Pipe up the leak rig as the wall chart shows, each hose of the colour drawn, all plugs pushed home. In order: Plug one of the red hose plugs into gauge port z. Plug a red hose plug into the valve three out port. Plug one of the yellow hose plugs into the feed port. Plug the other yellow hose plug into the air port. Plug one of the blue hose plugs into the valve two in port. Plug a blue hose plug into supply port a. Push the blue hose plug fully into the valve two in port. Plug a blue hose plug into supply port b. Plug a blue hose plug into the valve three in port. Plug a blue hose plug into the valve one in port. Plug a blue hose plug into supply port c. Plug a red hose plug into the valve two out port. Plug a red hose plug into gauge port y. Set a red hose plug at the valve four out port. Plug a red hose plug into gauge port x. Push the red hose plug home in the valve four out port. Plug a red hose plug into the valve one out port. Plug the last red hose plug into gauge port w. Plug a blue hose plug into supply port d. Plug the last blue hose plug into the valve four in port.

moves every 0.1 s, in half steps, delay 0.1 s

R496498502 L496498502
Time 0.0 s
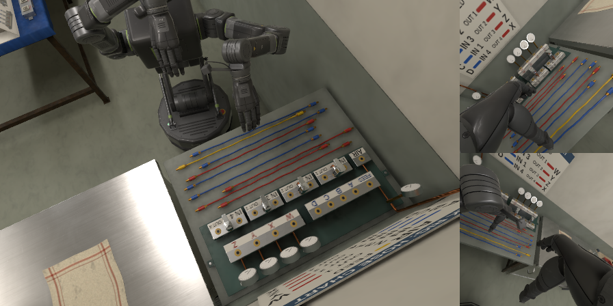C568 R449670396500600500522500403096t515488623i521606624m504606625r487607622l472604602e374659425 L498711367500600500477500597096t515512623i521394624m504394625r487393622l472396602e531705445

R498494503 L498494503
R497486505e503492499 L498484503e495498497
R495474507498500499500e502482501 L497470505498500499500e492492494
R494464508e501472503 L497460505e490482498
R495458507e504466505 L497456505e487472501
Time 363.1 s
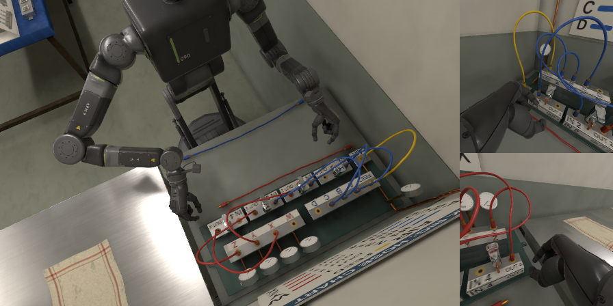C568 R458741286543586473469486406002t516535623i516559624m506544573r490540565l479539559e368690329 L574735351485575435404503527020t515478624i515429625m507457574r490460566l479461560e534736456

R524506514501484538500t500497501 L579554519503504495500
R524506514501484538500 L579552519503504495500
R525506513500486535500 L571546517503504495500
R524508514502486536500 L561540515503502495500
R525508513501484538500 L536526510502502497500
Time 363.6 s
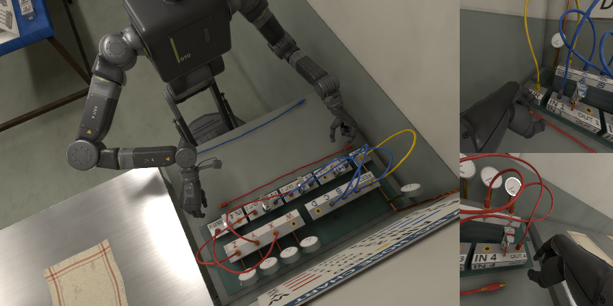C568 R463743290516596478489479403011t515528625i515564625m506544574r490540566l479539560e380691324 L594750356485577438405507532020t515478624i515429625m507457574r490460566l479461560e542731462

R525510513501484538500e560496482 L516512505
R524512514500484535500e560496484 L503502502
R524512514500486535500
R524512514501486538500
R524512514501484538500
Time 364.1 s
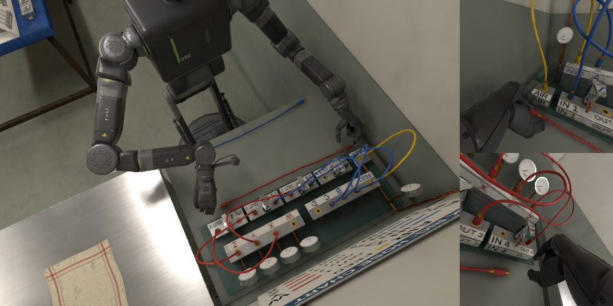C568 R469747293487597478509479403011t515528625i515564625m506544574r490540566l479539560e395691320 L599754357485578439406508533020t515478624i515429625m507457574r490460566l479461560e545730463

R524512514502484536500
R523516516502484536500
R523516516500486535500
R523518516500486535500
R522518513500484535500e563498507
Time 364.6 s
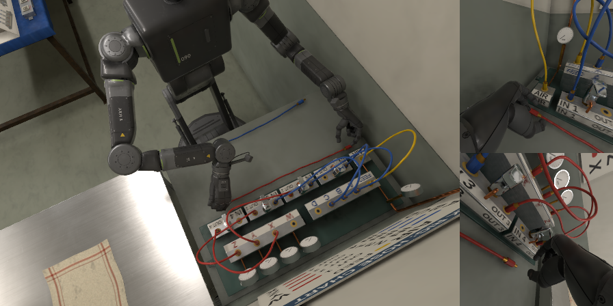C568 R474751297458588475529487405011t515528625i515564625m506544574r490540566l479539560e411692320 L600754357485578439406508532020t515478624i515429625m507457574r490460566l479461560e545730463

R521518515502484536500
R520516514501486533500
R516514512500488528500
R509508508500492516500
R502502504500496507500
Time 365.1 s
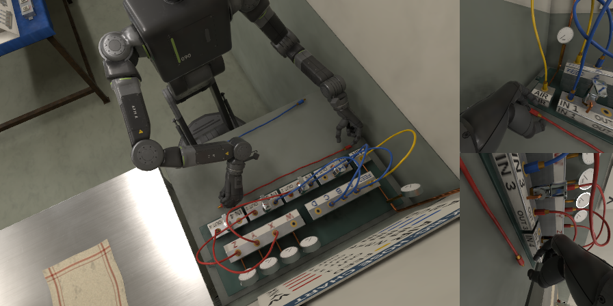C568 R480755300437572469543498410011t515528625i515564625m506544574r490540566l479539560e426692323 L600754357485578439406508532020t515478624i515429625m507457574r490460566l479461560e545730463

hold
R497498501
hold
hold
hold
hold
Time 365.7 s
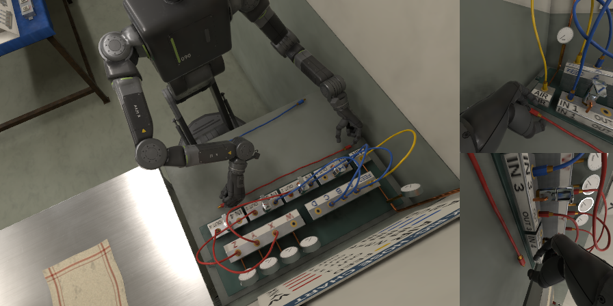C568 R480755300436570468544500410011t515528625i515564625m506544574r490540566l479539560e428692323 L600754357485578439406508532020t515478624i515429625m507457574r490460566l479461560e544730463

R496498500 L497496498
hold
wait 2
L498504496
L499514490
L501520487
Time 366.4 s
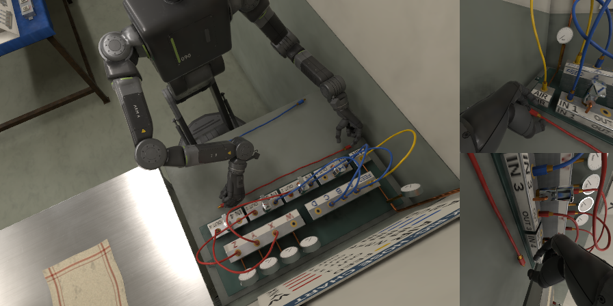C568 R480755300436570468544500410011t515528625i515564625m506544574r490540566l479539560e427692323 L599755356485578439406508532020t515478624i515429625m507457574r490460566l479461560e544730461

L504522489
L502520492
L499520497
L497518501
L496514502
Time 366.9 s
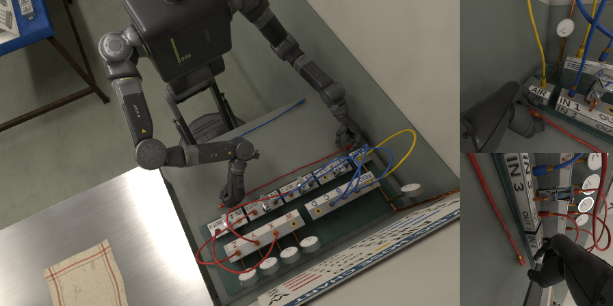C568 R480755300436570468544500410011t515528625i515564625m506544574r490540566l479539560e427692323 L601761354485578439406508533020t515478624i515429625m507457574r490460566l479461560e543731459

L495506504
L496500507
L495496509503500499500
L493496512507502500500
L492496514514504496500
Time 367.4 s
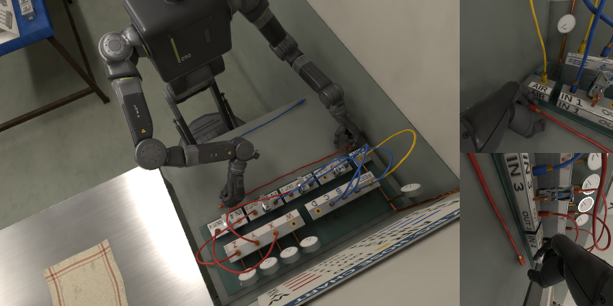C568 R480755300436570468544500410011t515528625i515564625m506544574r490540566l479539560e427692323 L600763355485578440406507533020t515478624i515429625m507457574r490460566l479461560e543731460

L490496513519506495500
L491496511526510495500
L492496509532512493500
L493496508535512493500e537476485
L494496506534512490500
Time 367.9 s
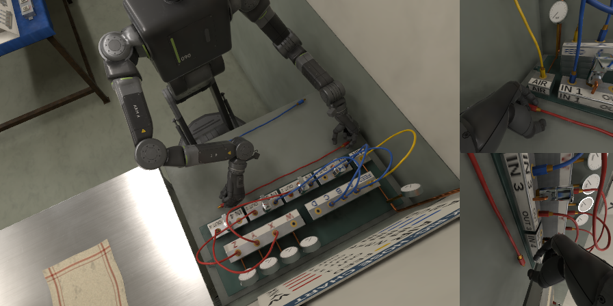C568 R480755300436570468544500410011t515528625i515564625m506544574r490540566l479539560e427692323 L598763359485589457408504540020t515478624i515428625m507457574r490460566l479461560e547729460

L494496506532514489500
L492496505530514488500
L494496503529514487500
L495496501528516484500
L496496502527516481500
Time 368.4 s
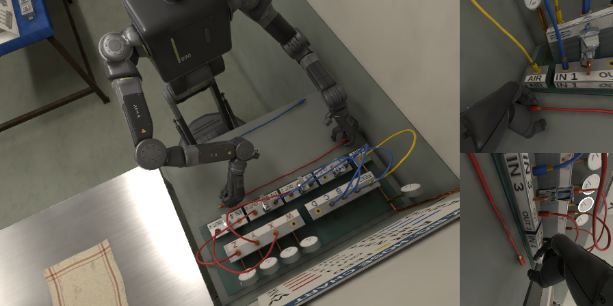C568 R480755300436570468544500410011t515528625i515564625m506544574r490540566l479539560e427692323 L597763361491599486414500551020t515478624i515428625m507457574r490460566l479461560e554724455

L495496501526516480500
L494496499526516480500
L495496497526514480500
L495498497524514479500
L496500500524516479500
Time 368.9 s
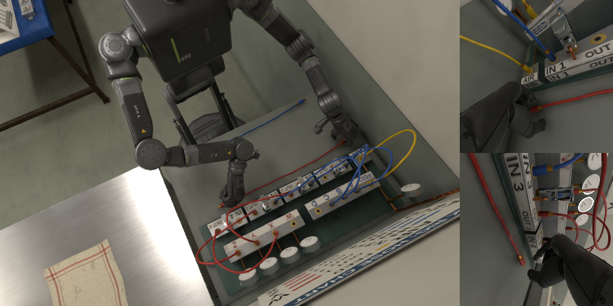C568 R480755300436570468544500410011t515528625i515564625m506544574r490540566l479539560e427692323 L598763362508599510422500562020t515478624i515428625m507457574r490460566l479461560e557721450

L496500500524516479500
R497502501 L496500500522516478500
R498516499500502500500 L494500499523514477500
R498528499 L494500499521514475500
R498532499500502500500 L494500499520516477500
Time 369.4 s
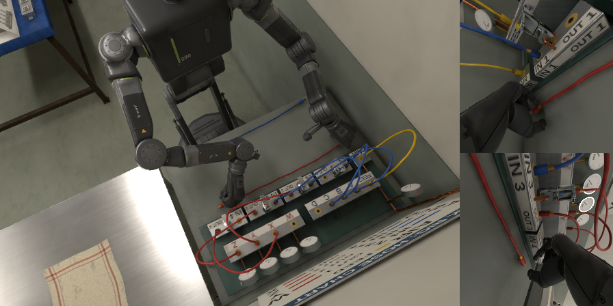C568 R480758300435569469544500410011t515528625i515564625m506544574r490540566l479539560e428694324 L598763362532590530432500573020t515478624i515428625m507457574r490460566l479461560e557720444

R497528501 L495500501519516476500
R497522501 L495500501520516474500
R497514501 L495502501518514473500
R497506501 L495502501515512479500
L496500502512510484500
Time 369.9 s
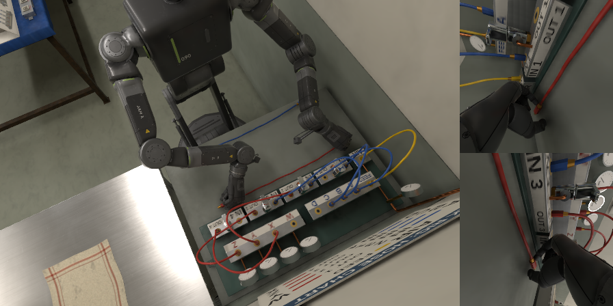C568 R480764300435569469543500410011t515528625i515564625m506544574r490540566l479539560e429697326 L598763362553576537442500581020t515478624i515428625m507457574r490460566l479461560e557720443

L499498502506506490500
L499498502
hold
hold
hold
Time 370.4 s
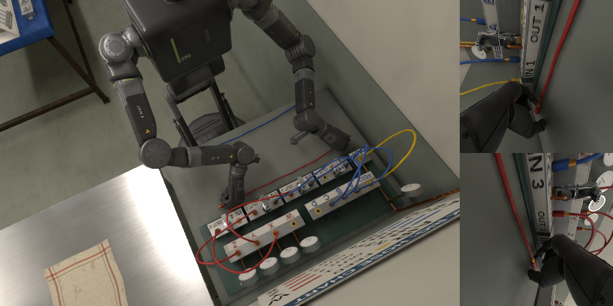C568 R480764300435569469543500410011t514529624i515565625m506544574r490540566l479539560e429697326 L598763363560570539446500584020t515478624i515428625m507457574r490460566l479461560e557720443

Rt500506500i500496500 L502498497t500496500i500505500
R499500502 L507500492500498500500
Rt501506500i501495500 L507500492i500505500
Rt501505500i501494500 L505500496t500497500i500505500
R499500502t501505500i501494500 Li500504500
Rt500501499i500496499 Lt500497500i500504500
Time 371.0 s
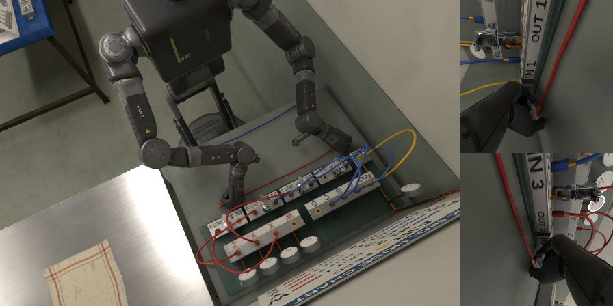C568 R480764300435569469543500410003t515535625i515562626m506544574r490540566l479539560e429697326 L600764361560570539445500584014t515474624i515435625m507457574r490460566l479461560e557720441

Rt501510496i502489496m500500499r500500499l500500499 Lt501497500i501505500
Rt502519492i503480491m500500497r500500497l500500497 Lt501497500i501505500
Rt503526489i505474488l501500497 Lt500497501i501506500
Ri505475489m500500497r500500497 Lt500497501i501507500
Rm500500497r500500497l501501497 Lt500496500i501508499
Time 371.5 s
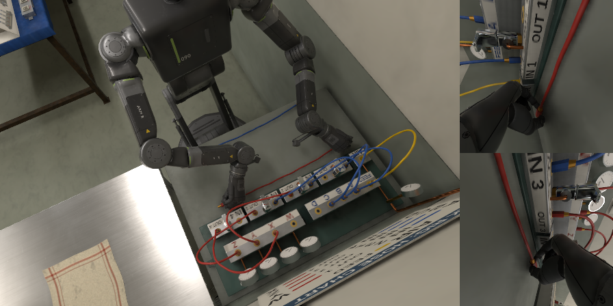C568 R480764300435569469543500410000t515537624i516559625m506544572r490540564l479539557e429697326 L600763361560570539445500584008t515470624i515439626m507457574r490460566l479461560e557720441

Rm500500497 Lt500494500i501509499
Rm500500497r500500497l500500498 Lt500498499i501506499
R499498502m500500497r500500497l500500498 L498500503t501488496i502513495m500500499r500500499l500500499
R498490503503500495500 L497490505500500504500t502479492i504522490m500500497r500500497l501500497
R496478507506500490500m500500497r500501498l500501498e483484485 L494478506494500510500t503473489i505527487e514490511
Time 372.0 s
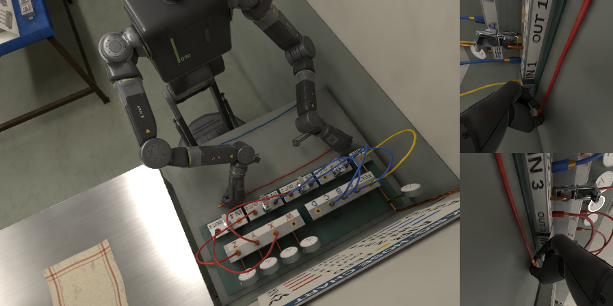C568 R480764300435569469543500410000t515537624i516559625m506544567r490540559l479539554e429697326 L600763361560570539445500584003t515468625i516443627m507457574r490460566l478461560e557720441

R495462509507500483500t502517494i503482493m500500497 L493462508489500514500t503477491i504523489m500500497r500500497
R496452511510500478500t502510497i502488496r499501498l500501498 L492452509486500520500t503485496i501516494m500500497r500500497l501500498
R494450510510500478500m500501498r499501499l500501499 L492450509488500521500t503488497i501513495m500500497l500500498
R495456509509500480500 L493454508489500519500m500500497r500500497l500500498
R496470507506500485500t501512496r500502499 L494468506492500514500t503487496m500500497r500500497l500500498
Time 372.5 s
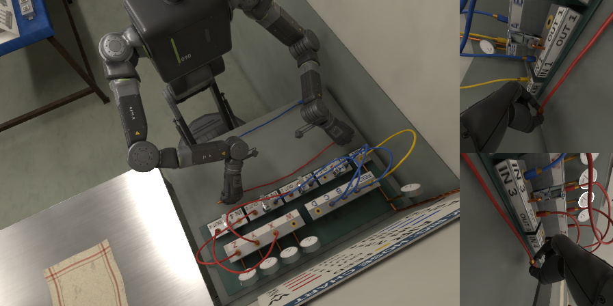C568 R480755302446580474543500410001t515536624i516559625m507545564r490541557l478541551e421692321 L598755363550581532445500584002t514467624i516444626m507456569r490460561l479461556e561717447

R498484503 L496482502m500500497l500499498
R497494501501500498500 L497492501499498502500i502512496m500500497r500499498l500499498
hold
R497498501 Lm500499498r499499498l500499498
hold
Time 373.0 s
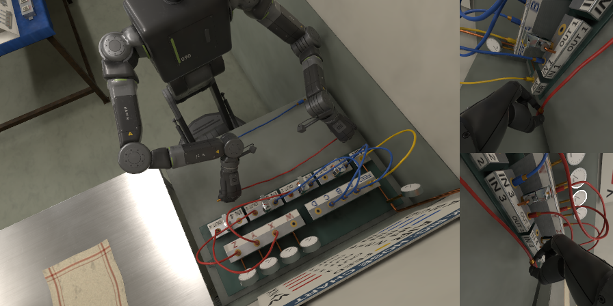C568 R480751303452585477544500410002t515536624i516559625m507545563r490543556l478541551e417691320 L597751363544585529445500583002t515467624i516443626m507456564r491459558l479460553e562716448

hold
Li502514495r500498499l500499499
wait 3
Le487514499
Le465536493
Le446550489
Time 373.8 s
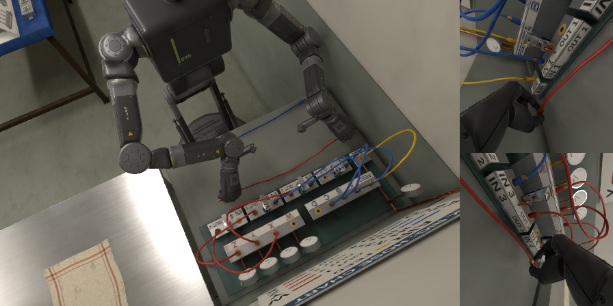C568 R480751303452584477543500410002t515536624i516559625m507545563r490543556l478541551e417691320 L597751363544585529445500583003t515467624i516443626m507455563r490457556l478458551e559719448

Le437552484
Le434548477
Le432544474
Le430540468
Le426536463
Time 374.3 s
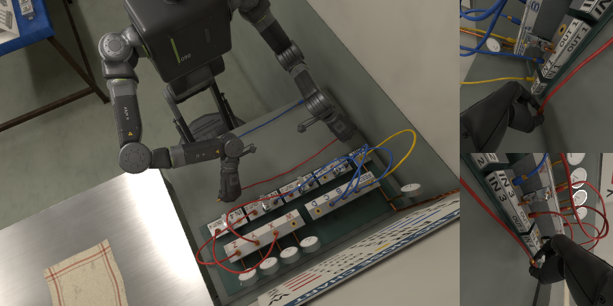C568 R480751303452585477543500410002t515536624i516559625m507545563r490543556l478541551e417691320 L597751363544585529445500583003t515467624i516443626m507455563r490457556l478458551e546729443

L499496502e424530460
Le426522456
Le430516454
L497498501e452508467
Le480502486
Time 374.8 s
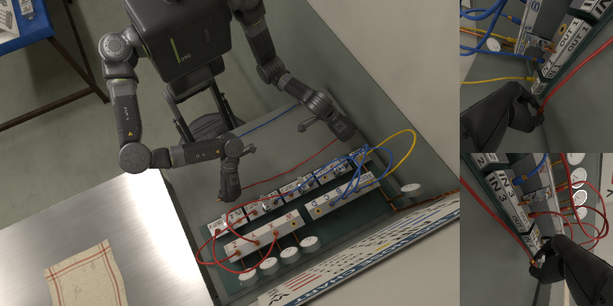C568 R480751303452585477543500410002t515536624i516559625m507545563r490543556l478541551e417691320 L597751363544585529445500583003t515467624i516443626m507455563r490457556l478458551e525737431

hold
hold
hold
hold
R496490500500502488500t502514495i502486495 L494490499490500506500t502486495i503515494e508500510
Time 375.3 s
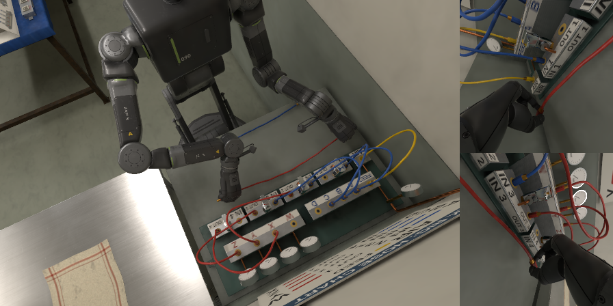C568 R480751303452585477543500410002t515536624i516559625m507545563r490543556l478541551e417691320 L597751363544585530445500583003t515467624i516443626m507455563r490457556l478458551e524737431

R492482498498504476500t502517494i503484494 L488480497479498511500t502483494i503518492e517500519
R488476497496506467500i503483494 L481470496473496514500t502482494i503519493e519500523
R485474498494506464500 L478468494469496517500i503518493e516500524
R484472495493508461500 L477468491467496517500e515500523
R486472496496508460500 L478468490467496517500e513500522
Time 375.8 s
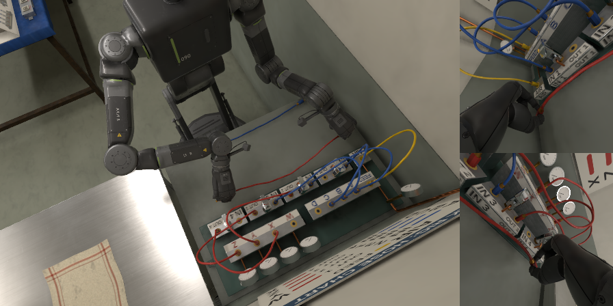C568 R478746302476594475537485408001t515536624i516559626m507545563r490543556l478541551e404690319 L593745361533594509442513580003t515467624i516444626m507455563r490457556l478458551e528737436

R486472496496508463500 L477468489468496518500e512500519
R484470495496508463500 L473466486467494520500e509500517
R484470495497508461500 L469464482467494520500e507500511
R483468493500510461500 L467462478469492521500e504500505
R481468493502512462500 L461462475470492524500e499500497
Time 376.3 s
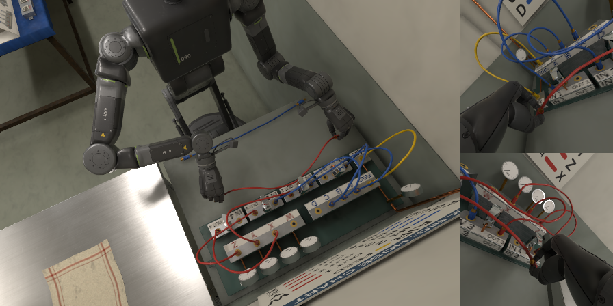C568 R476740300505596474524474407001t515536624i516559626m507545563r490543556l478541551e392690320 L586738356518597484435524573003t515467624i516444626m507455563r490457556l478458551e530737440

R481466493502512462500 L459460471471492525500e504498498
R482466494504512463500 L457460467471492525500e513494498
R482466494505512464500 L457460463471492525500e506496490
R484466495508514463500 L454462459473492526500e501496482
R488470497510514464500 L455462455476490525500e505494480
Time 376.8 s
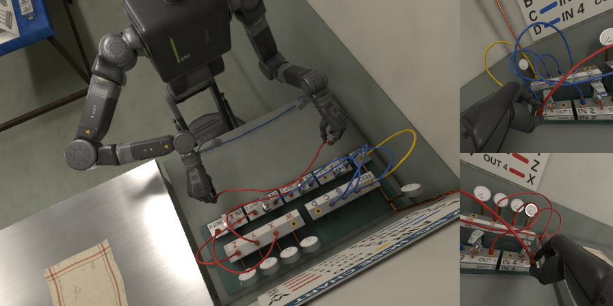C568 R472730298536590476501474404001t515536624i516559626m507545563r490543556l478541551e376689324 L573727344497591458424525559003t515467624i516444626m507455563r490457556l478458551e531736438

R492470498510516464500 L455464450478488526500e512490479
R494472499510516467500 L457468447479488527500e513488475
R497474501512518468500 L457470440478486529500e517484471
R502476504514520469500 L454470433481486528500e521480464
R509476505515520471500 L451472425482486527500t504480493i504520491e525474454
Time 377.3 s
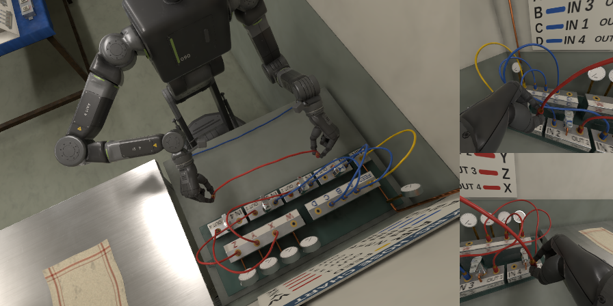C568 R472724298557579477482485403001t515536624i516559626m507545563r490543556l478541551e371688327 L562719330484580442413516547003t515467624i516444626m507455563r490457556l478458551e534733432

R517476507513518475500 L450474415486486524500t503481493i503518492e522466443
R528480512510516483500 L454478405490486517500t503481494i503518493e522456432
R537484515508514491500 L455482399496488511500t503478492i504521491e522446423
R540488514505512496500 L461494398499492506500t504474490i505525488e521438422
R536492514503510499500 L465504398501494503500t504471488i506529486e514436422
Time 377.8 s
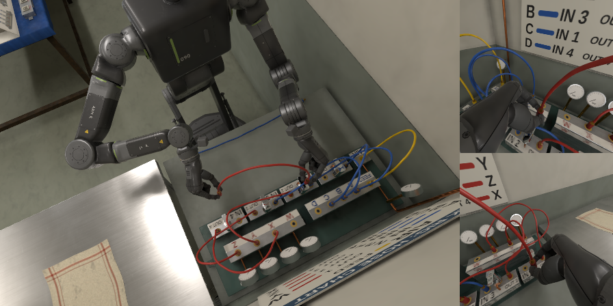C568 R479719300566571476466499406001t515536624i516559626m507545563r490543556l478541551e377692325 L549714305479571433407506535002t515467624i516444626m507455563r490457556l478458551e540723417

R524494510 L466518401502496501500t505468486i507532483e486448425
R512496507501502503500 L466532408t505465483i507535480e462464431
R502496504t503517494 L469538426t506463482i508536479e457476447
R500498504500500500500 L478540450e465486465
L488538472e476494481
